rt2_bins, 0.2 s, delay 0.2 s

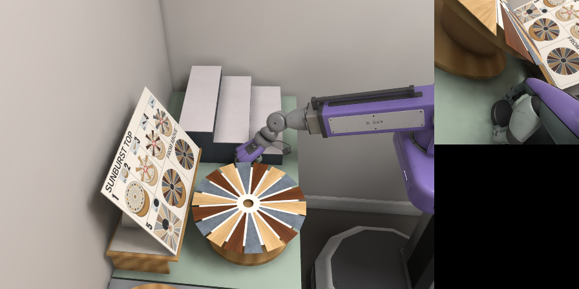R 617 -35 27, 10 -14 -98, 81 59 0, 49, tips 15 13 122, 24 77 123, 6 78 123, -8 31 76, -18 32 68. Base. Camera 555 944 1109, 12 -71 -69, -99 -12 -4

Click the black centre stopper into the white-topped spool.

0 128 128 128 128 128 128 162 127 129 128 128 127 128 128 127 128 128 127 126 128 127 125 128 128 128
